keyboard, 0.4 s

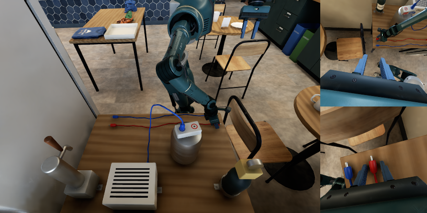R 314 731 507, 42 91 -2, -4 0 -100, 36. L 417 306 727, -11 88 -47, -97 0 24, 36. Base. Camera 1487, -3 74 67, 100 4 0

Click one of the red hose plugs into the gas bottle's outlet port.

R> x36
